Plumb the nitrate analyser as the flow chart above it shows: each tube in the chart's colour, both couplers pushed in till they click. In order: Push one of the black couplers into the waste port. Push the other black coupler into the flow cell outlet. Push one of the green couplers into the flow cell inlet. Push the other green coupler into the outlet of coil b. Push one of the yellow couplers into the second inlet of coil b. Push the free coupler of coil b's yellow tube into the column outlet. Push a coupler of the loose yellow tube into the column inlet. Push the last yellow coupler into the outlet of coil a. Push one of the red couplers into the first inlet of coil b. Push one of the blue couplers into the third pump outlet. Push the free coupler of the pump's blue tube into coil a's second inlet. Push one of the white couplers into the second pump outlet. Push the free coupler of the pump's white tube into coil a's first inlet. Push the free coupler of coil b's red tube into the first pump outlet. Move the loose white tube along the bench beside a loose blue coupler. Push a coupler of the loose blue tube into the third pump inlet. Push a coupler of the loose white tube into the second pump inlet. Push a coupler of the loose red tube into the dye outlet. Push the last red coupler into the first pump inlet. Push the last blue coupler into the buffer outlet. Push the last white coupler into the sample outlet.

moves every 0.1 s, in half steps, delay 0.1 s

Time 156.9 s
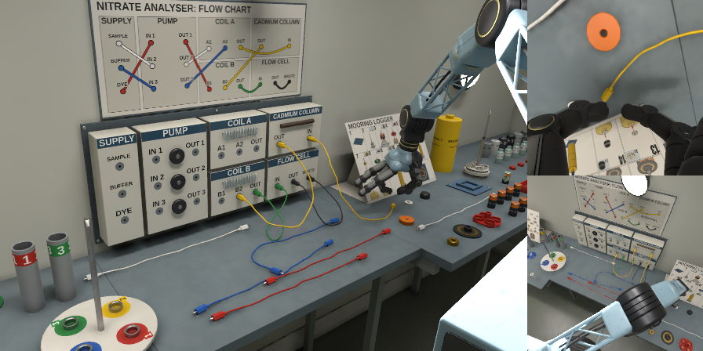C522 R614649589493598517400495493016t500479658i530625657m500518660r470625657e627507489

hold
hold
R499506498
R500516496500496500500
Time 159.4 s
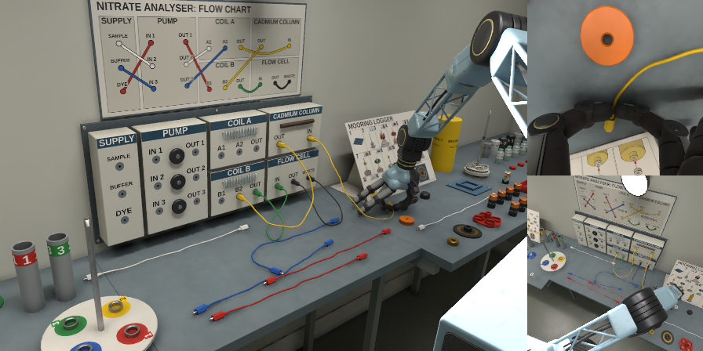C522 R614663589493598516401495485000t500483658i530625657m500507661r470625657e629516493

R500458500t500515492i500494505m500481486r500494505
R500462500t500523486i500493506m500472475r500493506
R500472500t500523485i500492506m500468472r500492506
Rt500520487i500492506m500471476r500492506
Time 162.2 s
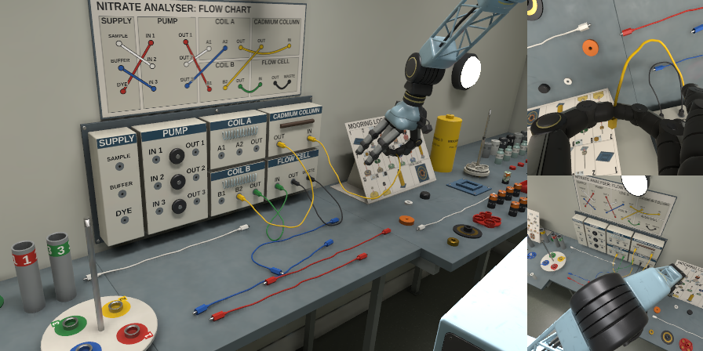C522 R598603565488597520406495467000t500487658i530604672m500505660r470604672e626468457

R418450437503486503500t500515490m500477483
R412460437503484503500m500476483
R410472438503484501500t500516490i500499500m500476482r500499500
R403480439504484500500
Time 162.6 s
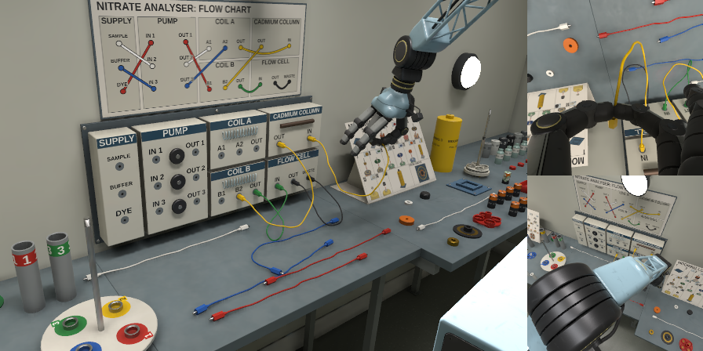C522 R581593552485596522410495457000t500487658i530605671m500505660r470605671e621459446

R399490443504486500500t500514491m500479485
R396494447505486502500t500513492i500501500m500480486r500501500
R392500457503486503500i500502499m500479485r500502499
R389504465503486501500m500479486
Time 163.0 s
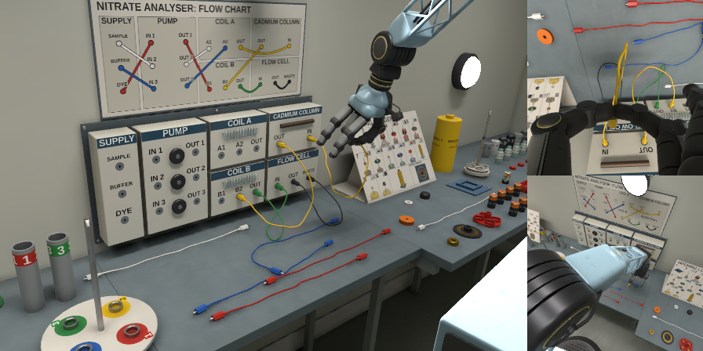C522 R561591540482595524414497448000t500488658i530605671m500505660r470605671e613456440

R388510481504486500500m500479485
R387516493505486502500t500514491
R390522509505488502500m500478485
R392528524504490500500m500479485
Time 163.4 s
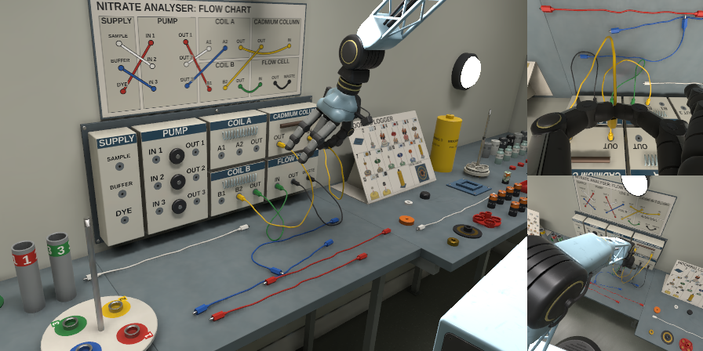C522 R538594537479595525420498440000t500487658i530606670m500505661r470606670e603459445

R394532538504492500500t500512492m500480487
R401536548503494501500t500511493i500501500m500483489r500501500
R413538556t500509494i500502499m500485490r500502499
R424538559i500503498m500485491r500503498
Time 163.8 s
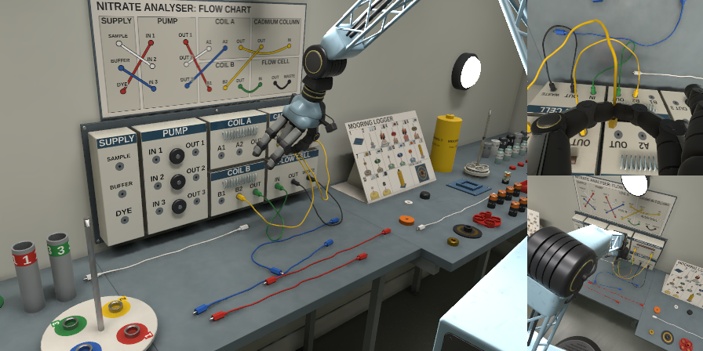C522 R517600545478594525423499436000t500487658i530607670m500505661r470607670e591470456

R441530549t500510494m500484490
R462520537
R483510521t500511493m500483489
R495504509
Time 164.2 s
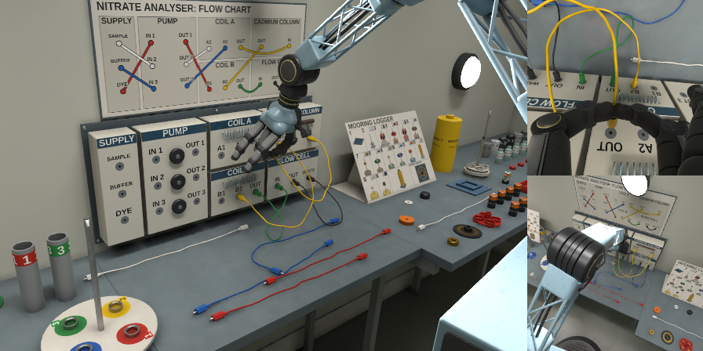C522 R505606554478594525423499436000t500487658i530609668m500505661r470609668e584478463

Rt500512493i500498501m500482488r500498501
Ri500494504r500494504
R503500501i500492504r500492504
R503500501i500492505r500492505
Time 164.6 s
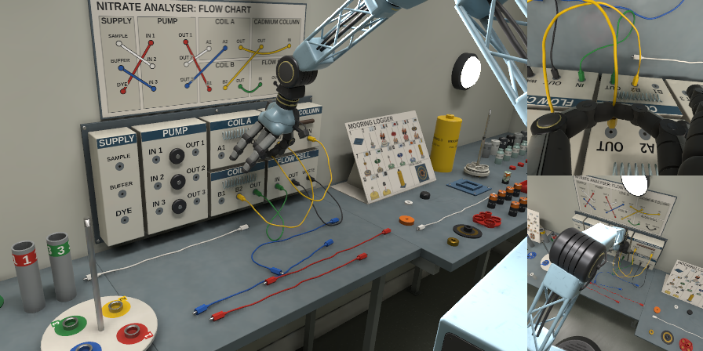C522 R505606554478594526423499436000t500487658i530606671m500505661r470606671e584478463

Ri500492504r500492504
Ri500494503r500494503
hold
Ri500498501r500497501
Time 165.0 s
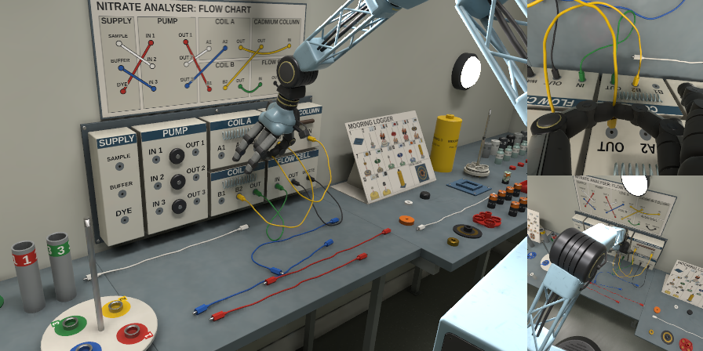C522 R505606554478594526423499436000t500487658i530597675m500505661r470597675e584478463

Ri500498501
hold
R499498503
R492492506502498499500
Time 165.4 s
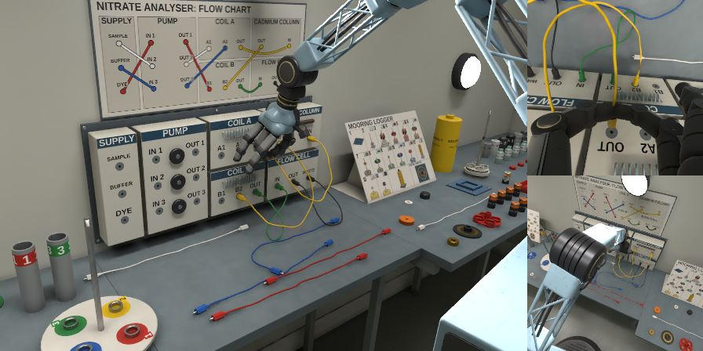C522 R505606554478594526423499436000t500487658i530595676m500505661r470594676e584478463

R489492510
R489498510
R492504510
R492506510
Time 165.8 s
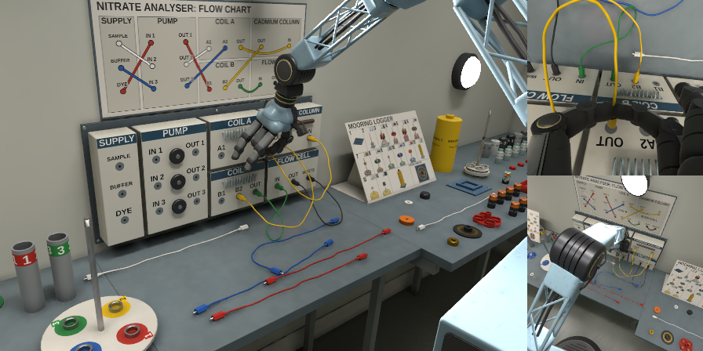C522 R503606556478594526424500435000t500487658i530595676m500505661r470594676e583480464

R493506508
R492504506
R493500508t500509495i500502499m500485491r500502499
R493498508t500507496i500506497m500489494r500506497
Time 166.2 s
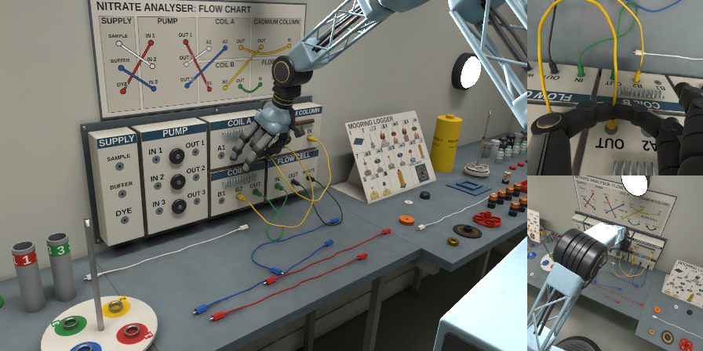C522 R502607558478594526424500436000t500487658i530595676m500505661r470594676e582481465

R494496507499500498500t500505497i500510495m500493496r500511495
R493490508497498497500t500504498i500513493r500514493
R491488509496496495500i500513492m500494496r500513493
R488492512i500511493r500510494
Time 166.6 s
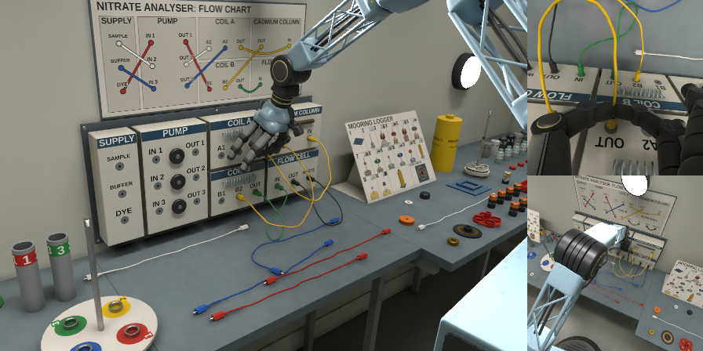C522 R502606558479595525424500435000t500487659i530607670m500506661r470607670e581482466

R485498516i500508495r500507495
R484500518i500505497m500493497
R484498523i500502498r500503498
R481496526
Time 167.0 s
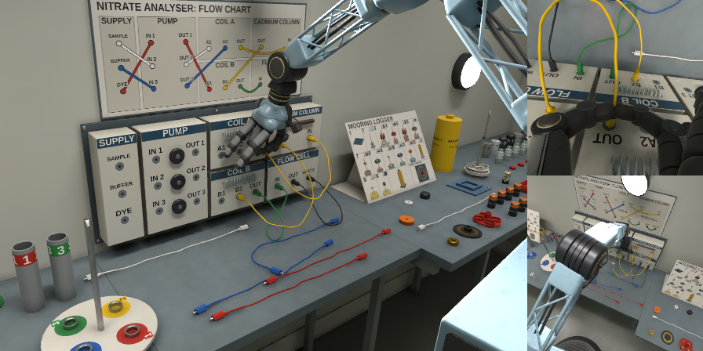C522 R501605558480595523425501434000t500487658i530617664m500507660r470616664e580483467

R481496531
R479494530501500502500i500501499r500503497
R475494527
hold
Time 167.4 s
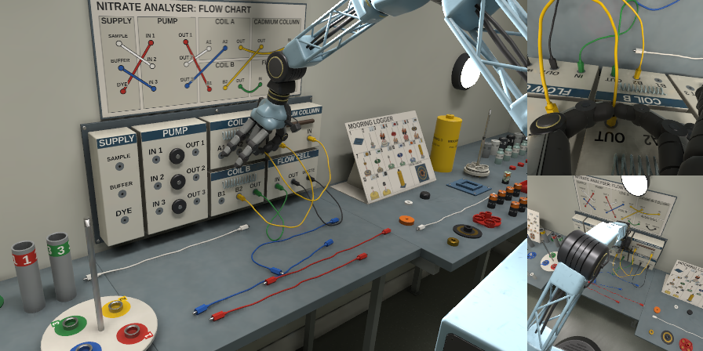C522 R500605560481595523424500435000t500486659i530617663m500508661r470617663e580485468

R480496518t500506496i500500501m500490495r500503497
R490496507
R496498502t500508496i500498502m500489494r500504497
R496498502i500501499m500488494
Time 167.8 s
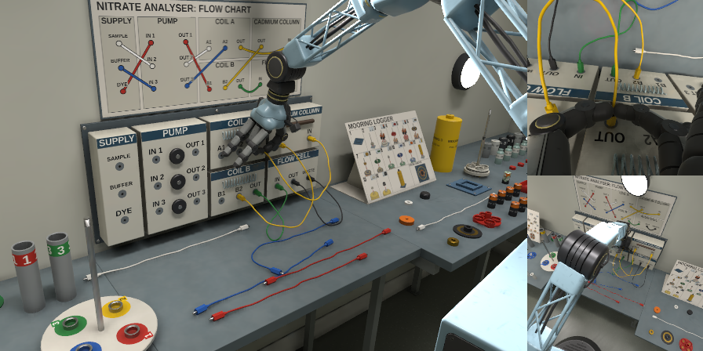C522 R500605560480595524424500435000t500485659i530618663m500507661r470615665e580484467

hold
Rt500509495i500501499m500487493r500501499
R497498503t500510494i500498501m500486492
R500500500500500500500
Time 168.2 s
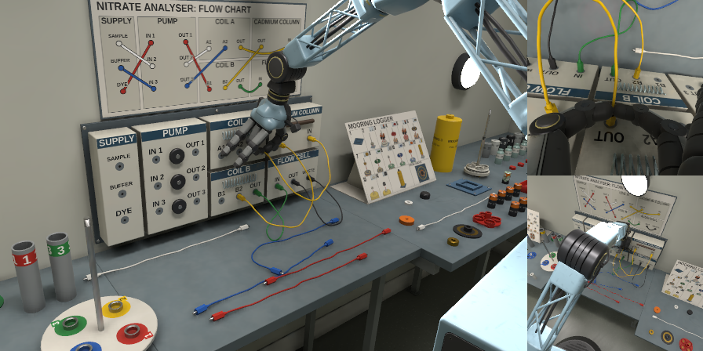C522 R500605560480595524424500435000t500485659i530618663m500507661r470618663e580484467

Rt500511494i500496503m500485491r500498501
Rt500511493i500496503m500484490r500497502
Rt500512493r500496503
R500500500i500497502m500483490r500495503
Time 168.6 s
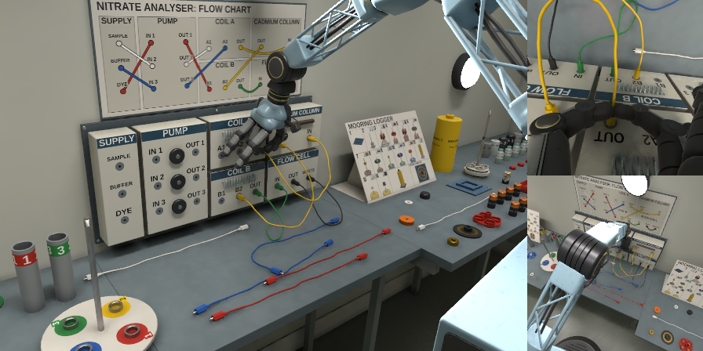C522 R500605560480595523424500435000t500485659i530613666m500507661r470615665e580484467

Rm500482489
Rt500513492i500498501m500482488r500497502
hold
Ri500499501m500481488r500499501
Rt500509494i500503498m500488491r500502498
Rt500500496i500510493m500501496r500509493
Rt500494499i500513490m500511499r500513490
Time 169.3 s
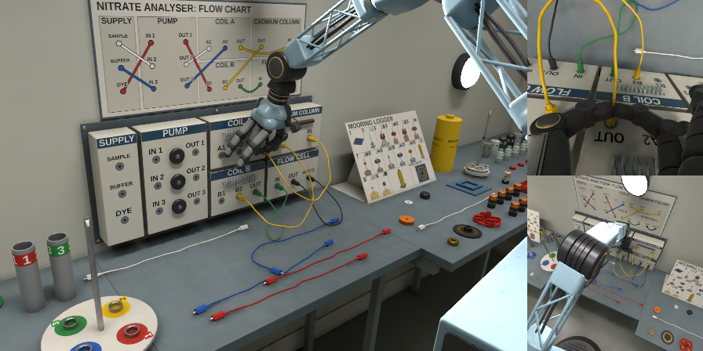C522 R500605560480595523424500435000t500486659i530612667m500507661r470612667e581484467

Rt500493499i500511491m500512499r500509493
Rt500494500m500511501r500506495
Rt500497500m500504501
Rt500499500
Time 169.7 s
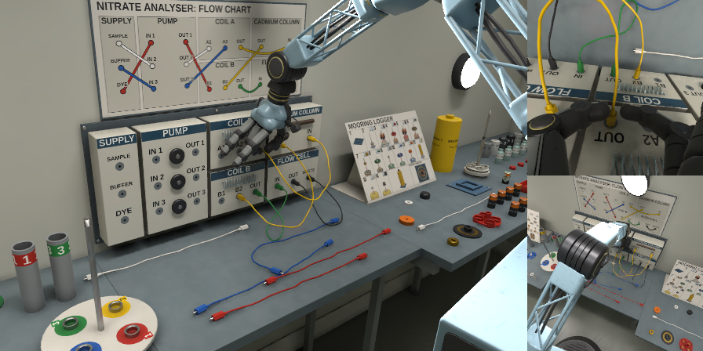C522 R500605560480595524424500435016t500479658i530624657m500519660r470623658e581484467

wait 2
R500498500
R503486497
R507470490500502500500
R522458472498510501500
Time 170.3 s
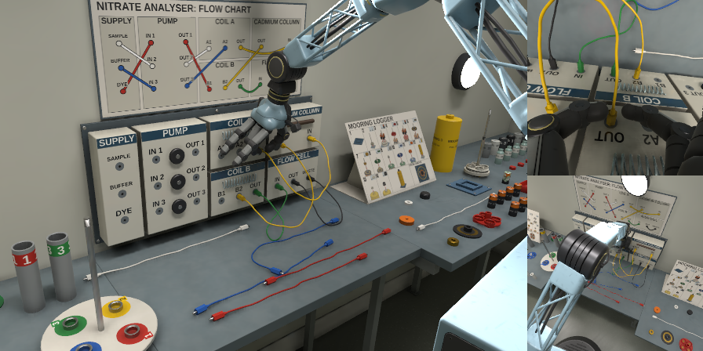C522 R501604559480595524424500435017t500479658i530625657m500519660r470624657e581482466

R541460455495520503500
R561484437490534502500
R572514427487546501500
R575536424487556500500
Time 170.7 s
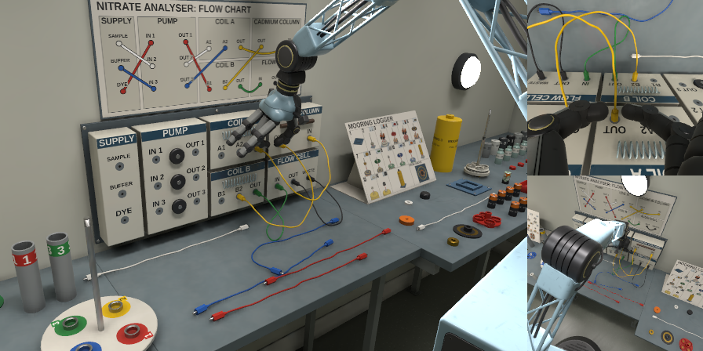C522 R510598549483596523414497449017t500479658i530625657m500519660r470624657e585471456

R576540425487562501500
R578542426487566501500
R578544426489570501500
R575546428490570498500
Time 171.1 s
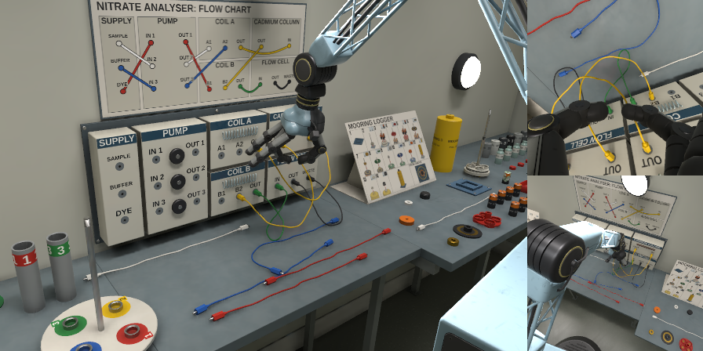C522 R526607534491597521401492492017t500479658i530625657m500519660r470624657e582465446

R574548431492570497500
R577552433493570499500
R576556436495568498500
R576562441497564497500
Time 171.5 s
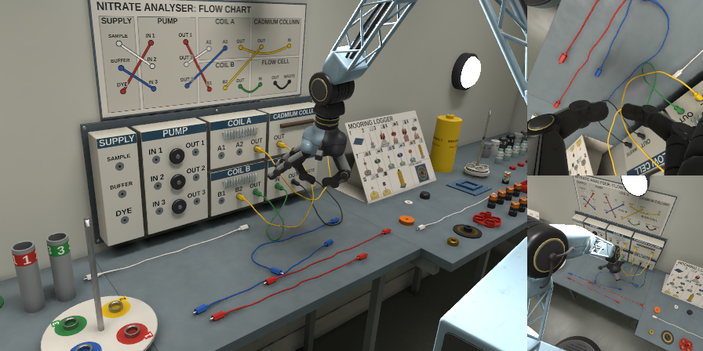C522 R543617520501598518409493542017t500479658i530625657m500519660r470624657e576463439

R572570447498560496500
R571578458501554497500
R566584467501546497500
R556586474501528497500
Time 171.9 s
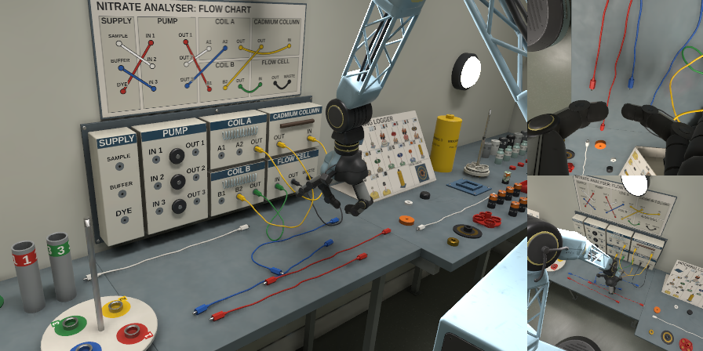C522 R558632510509598515434494575017t500479658i530625657m500519660r470624657e568467441

R545584479
R529566487
R515546493500500500500
R504522498
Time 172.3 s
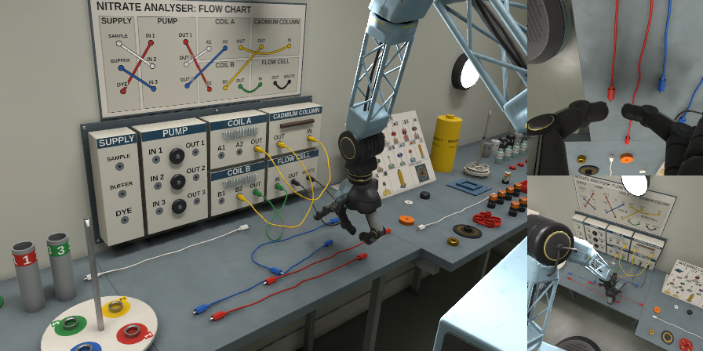C522 R566647507511598515441495580017t500479658i530625657m500519660r470624657e564475449

hold
hold
hold
hold
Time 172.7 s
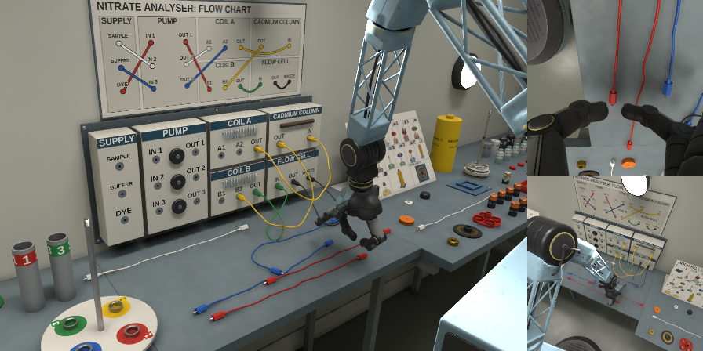C522 R566649507511598515441495580017t500479658i530625657m500519660r470624657e564476449

R500506500
R500516500
R500534500500502500500
R501548502
R501554502500502500500
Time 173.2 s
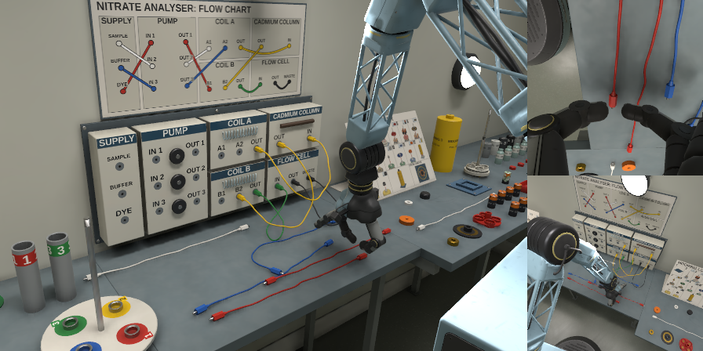C522 R566654507511598514442495581017t500479658i530625657m500519660r470624657e562480453

R502552499
R501540497
R500524500
R500510500
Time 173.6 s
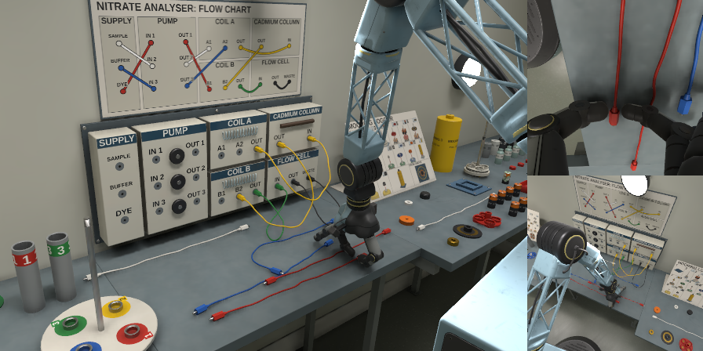C522 R566664507511598514442495581017t500479658i530625657m500519660r470624657e559487458

hold
hold
Rt500503501m500496500
Rt500505501m500495500
Rm500495500
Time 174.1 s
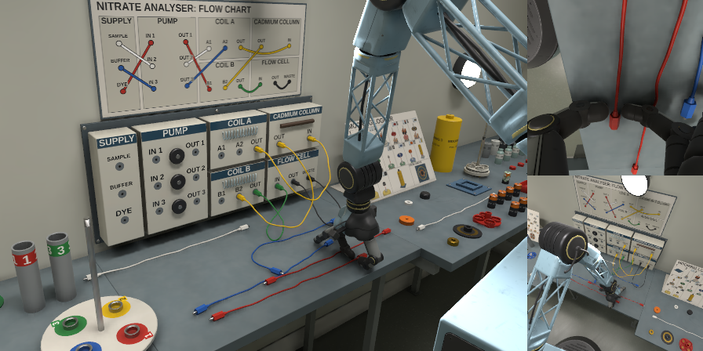C522 R567664506511598514442495581013t500481657i530625657m500517660r470624657e559487458

R501502502t500504501m500495500
Rm500495500
Rt500503501m500495500
Rt500503501m500495500
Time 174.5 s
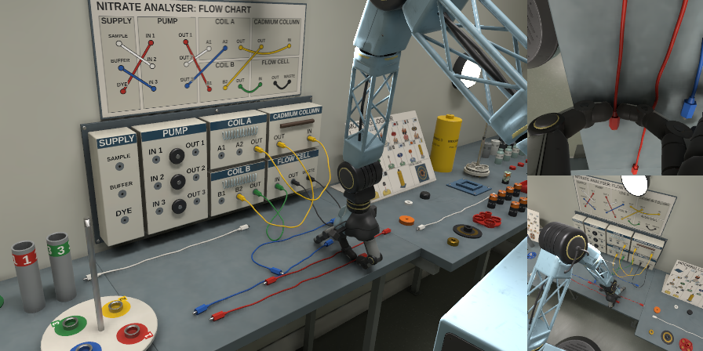C522 R567664506511598514442495581002t500485658i530625657m500511660r470624657e559487458

Rt500499500m500499499
Rt500502499i500497502m500494497r500498502
Ri500496504r500497503
Rt500503499i500495504r500496504
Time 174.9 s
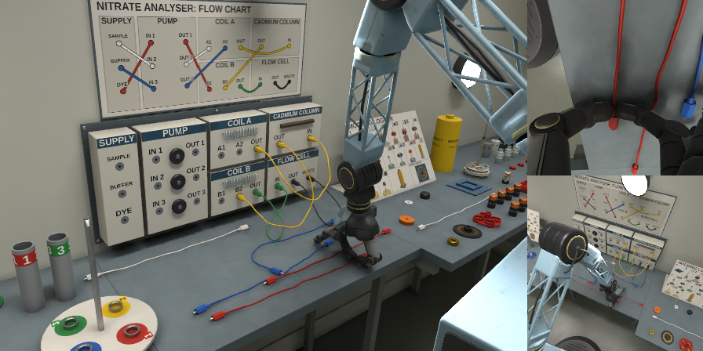C522 R567664507511598514442495581000t500486657i530623658m500509660r470623658e559487458

Rr500496503
Ri500497502r500496503
Ri500499501
R500498500
R500490500
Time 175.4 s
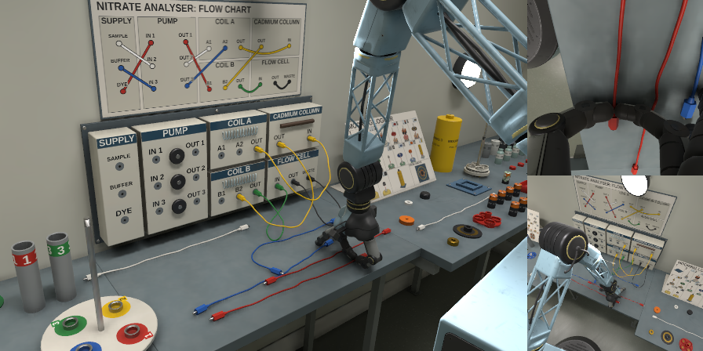C522 R567664507511598514442495581000t500486657i530619662m500509660r470618662e559487458

R500476500i500499501
R500460500i500499501r500499501
R500456500i500498501r500498502
R500466500i500498502r500498502
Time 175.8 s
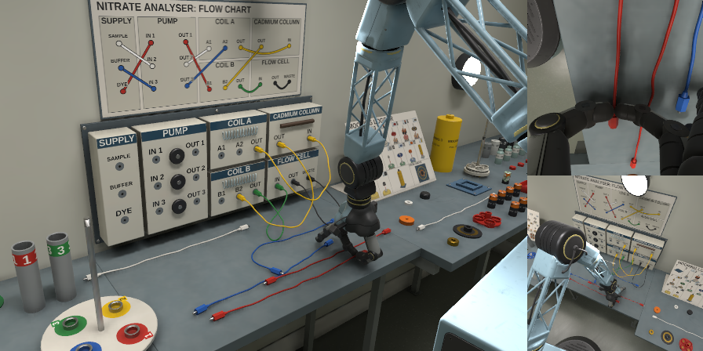C522 R566658507511598514442495581000t500486658i530618663m500509660r470618663e561481454

R500480500i500498501
Ri500498501
Ri500499500
hold
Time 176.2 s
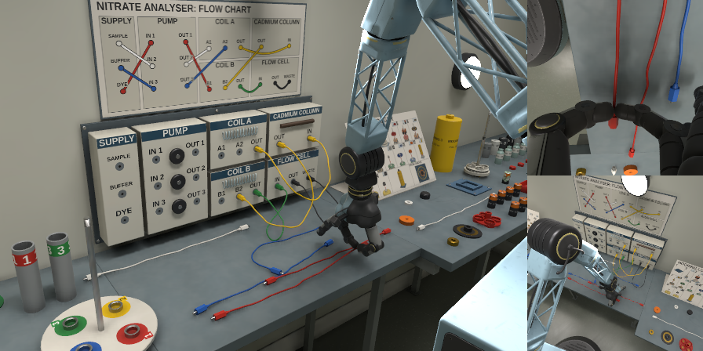C522 R566655507511598514442495581000t500486658i530615664m500509660r470616664e562480453

hold
R498486501
R496468500
R487440501498490501500
R478418504498478501500
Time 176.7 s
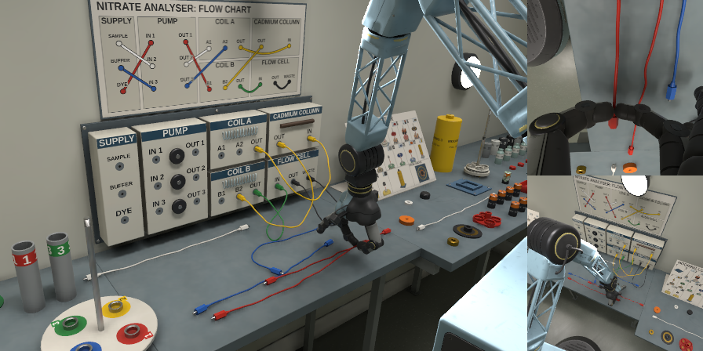C522 R566651507511598514442495581000t500486658i530615664m500509660r470616664e564475449

R460408510498464501500i500500501r500501499
R441414514498454501500
R419442524498446501500i500499500
R404472531498442501500i500503497
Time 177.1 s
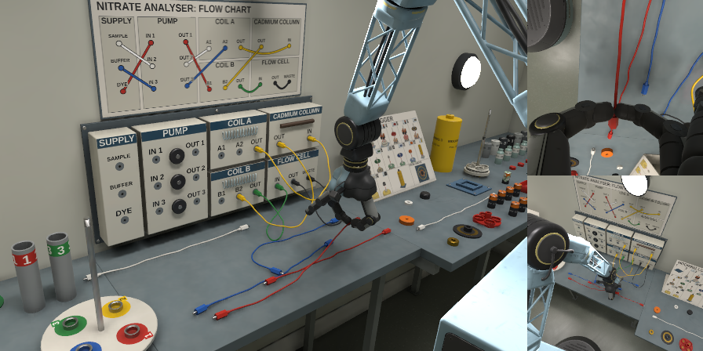C522 R556633509506599516422495562000t500486658i530616664m500509660r470617664e573466442

R394496534500438500500i500503497
R391506535502436499500i500502499
R391504535503436501500
R392502537503434503500
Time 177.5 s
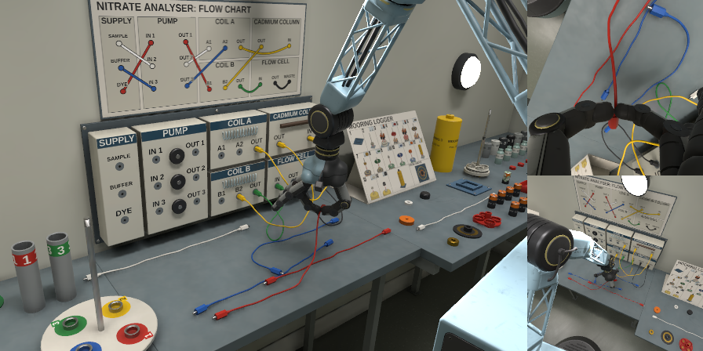C522 R534632515500599517403496522000t500486658i530619662m500509660r470617663e572471448

R394494538505434502500i500500499r500501499
R394492538507436501500
R392496539509440500500i500500499
R395506540509442500500
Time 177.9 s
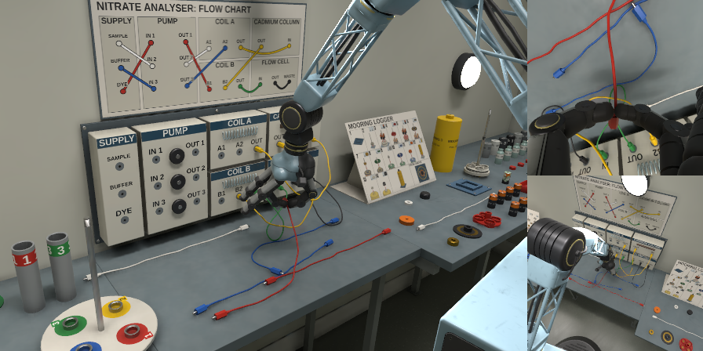C522 R512631523492598518403496476000t500486658i530618662m500509660r470618663e571478456

R398520543509446500500
R403534543509454500500
R411542541507466501500
R422544536505478502500
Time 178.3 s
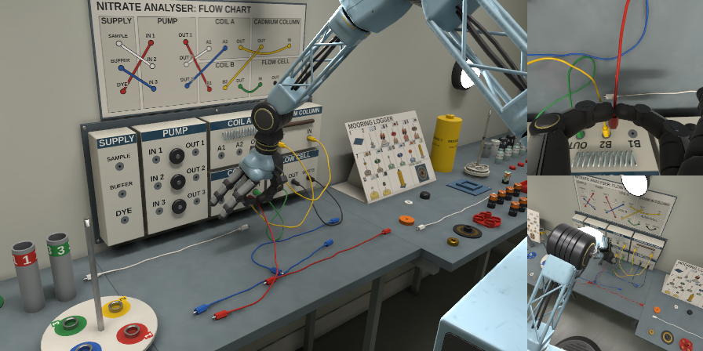C522 R491635531486597519418499443000t500486658i530617662m500509660r470618662e565491466

R444536526
R464526517
R484512508
hold
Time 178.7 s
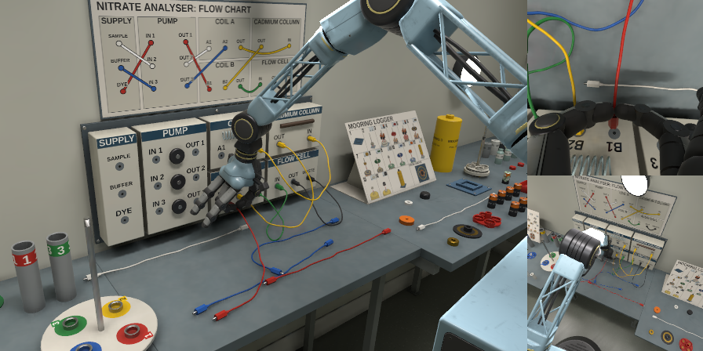C522 R480642536484597520422500438000t500486658i530617662m500509660r470618662e560499469

R500500500i500499501r500499501
Rr500498502
Ri500499502
R495494504500498500500i500498502r500498501
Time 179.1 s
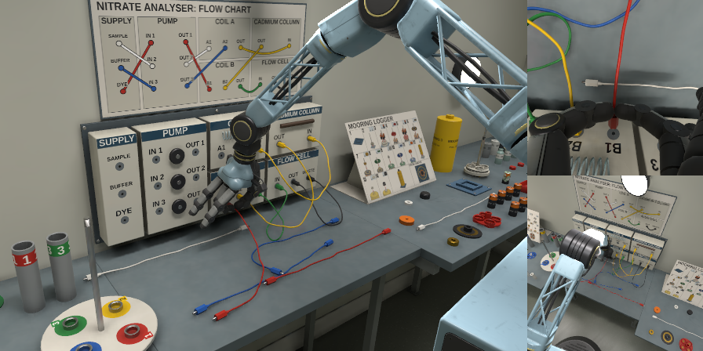C522 R480642537484597520422500438000t500486658i530617663m500509660r470617663e560499469

R493490508
R492496510i500499500
R493504510i500500499
R492506510
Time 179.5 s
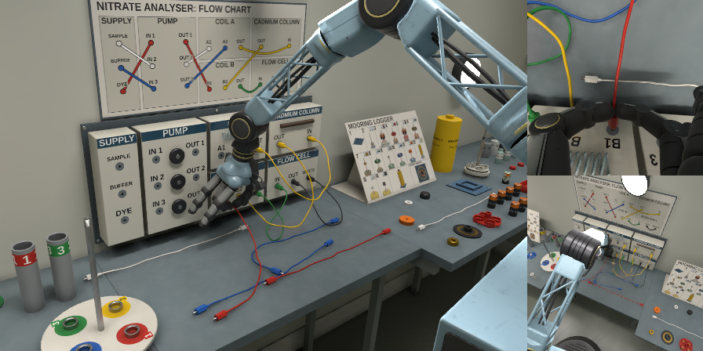C522 R478641538484597520422500437000t500486658i530615665m500509660r470615664e560501470

R492506510
R493506508
R494504507
R496500506
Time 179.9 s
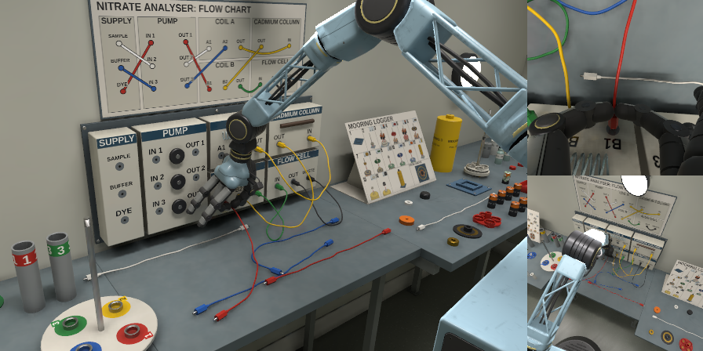C522 R477643540484597520422500437000t500486658i530615664m500509660r470615664e559503471

R496498506503500501500i500500501
R494494505506496504500
R493490503510492507500m500494497
R492488506t500504498
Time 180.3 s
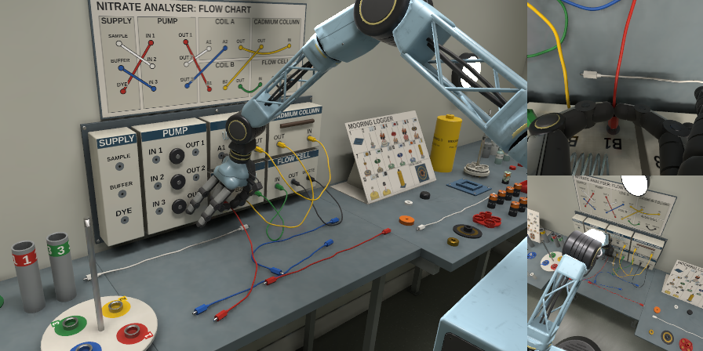C522 R476643540482596522423500436000t500486658i530616664m500509660r470615664e559502470

R489492510m500493496
R484494512t500505497m500492495
R483494515m500491495r500500501
R482492517t500506497r500499501
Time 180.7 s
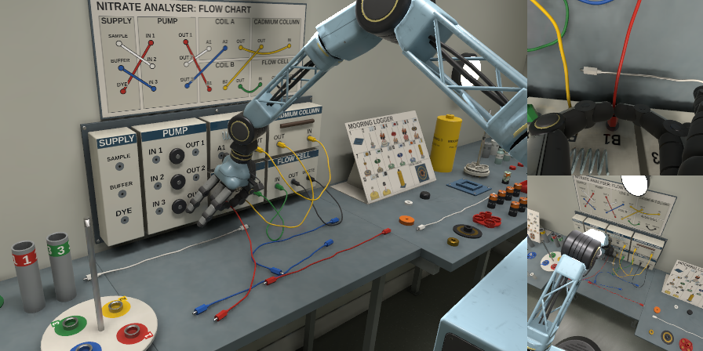C522 R476642541481595523424500435000t500486658i530615665m500509660r470616664e559502471

R478492519i500499500m500490494
R480494518t500507496i500499501m500489494r500500499
R479490521i500499501m500488493r500499500
hold
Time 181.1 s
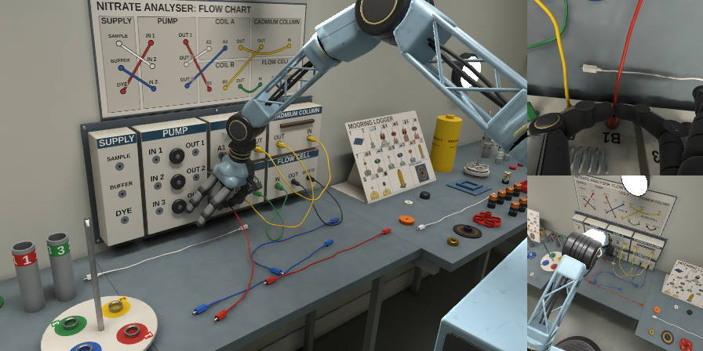C522 R475642542481596523424500435000t500486658i530615665m500509660r470614665e559503471

Rt500508496m500487493r500498501
R487492510m500486492r500498502
R496494502t500509495i500499501m500485491
R497494499502498504500
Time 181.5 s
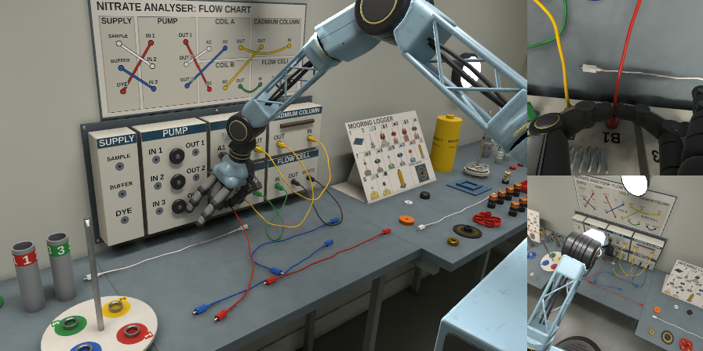C522 R475642541480595523424500435000t500486658i530614666m500508660r470612667e559502470

Rt500510494i500499500m500484490r500498501
Rt500511494i500501499m500483490r500498501
R496496502i500500499m500482489r500498501
R500500500500500500500t500512493i500497502m500482488
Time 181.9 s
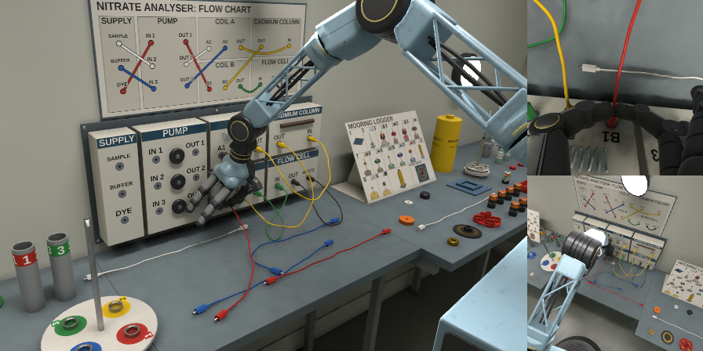C522 R475642541480595523424500435000t500486658i530613666m500508661r470610668e559502471

Rt500513492i500496503m500481487r500499501
hold
Rt500514492i500497502m500479486r500498501
Rt500514491i500498501r500498501
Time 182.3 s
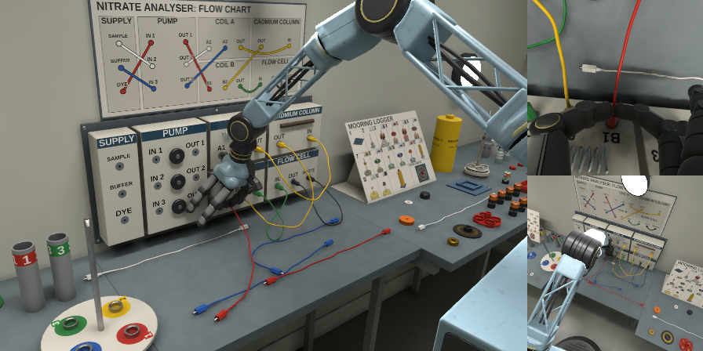C522 R475642541480595523424500435000t500486658i530609669m500508661r470608669e559502471

Rt500511493i500502498m500484489r500502499
Rt500502497i500510493m500497495r500510493
Rt500494500i500515489m500508499r500514490
Rt500493500i500513490m500511500r500513490
Rt500492500m500511501r500509493
